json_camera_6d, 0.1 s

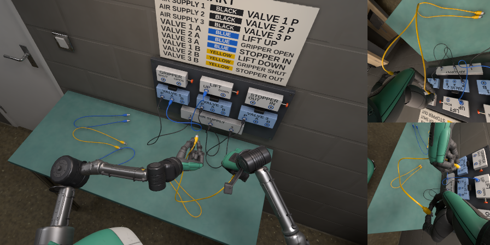R 185 181 876, 39 59 71, -63 -39 67, 1, tips 18 35 106, 19 57 107, 7 45 63, -10 43 56, -22 42 50. L 36 72 897, 33 -76 56, -56 -63 -53, 1, tips 15 -37 124, 23 -48 125, 6 -57 127, -11 -43 56, -22 -42 51. Base. Camera 1104, -1 -59 -80
{"right": {"position": [0.185, 0.181, 0.876], "rotation": [-0.670, 0.706, -0.229, -0.635, -0.385, 0.670], "gripper": 0.001, "thumb": [0.018, 0.035, 0.106], "index": [0.019, 0.057, 0.107], "middle": [0.007, 0.045, 0.063], "ring": [-0.010, 0.043, 0.056], "little": [-0.022, 0.042, 0.050]}, "left": {"position": [0.036, 0.072, 0.897], "rotation": [-0.756, 0.139, 0.640, -0.565, -0.633, -0.529], "gripper": 0.001, "thumb": [0.015, -0.037, 0.124], "index": [0.023, -0.048, 0.125], "middle": [0.006, -0.057, 0.127], "ring": [-0.011, -0.043, 0.056], "little": [-0.022, -0.042, 0.051]}, "base": [0.000, 0.000, 0.000]}

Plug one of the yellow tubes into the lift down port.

{"right": {"position": [0.185, 0.181, 0.876], "rotation": [-0.670, 0.706, -0.229, -0.635, -0.385, 0.669], "gripper": 0.000, "thumb": [0.019, 0.043, 0.102], "index": [0.020, 0.050, 0.102], "middle": [0.007, 0.045, 0.063], "ring": [-0.010, 0.043, 0.056], "little": [-0.021, 0.041, 0.051]}, "left": {"position": [0.036, 0.072, 0.897], "rotation": [-0.756, 0.139, 0.640, -0.565, -0.633, -0.530], "gripper": 0.000, "thumb": [0.016, -0.048, 0.121], "index": [0.022, -0.045, 0.123], "middle": [0.005, -0.049, 0.122], "ring": [-0.011, -0.044, 0.055], "little": [-0.022, -0.042, 0.051]}, "base": [0.029, -0.014, 0.000]}
